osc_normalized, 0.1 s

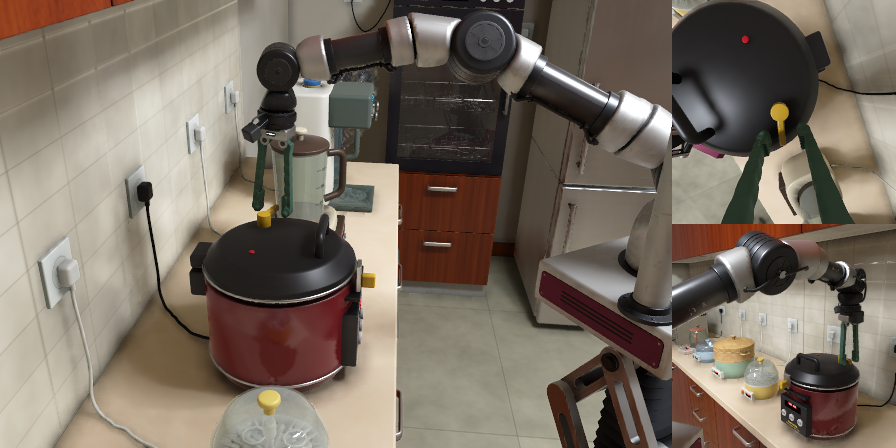R 475 567 271, 5 5 -100, 71 70 7, 40. Camera -568 985 760, 80 -42 -43, -46 -89 2

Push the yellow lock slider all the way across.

[-0.013, -0.007, 0.077, 0.031, 0.004, 0.014, 0.16]
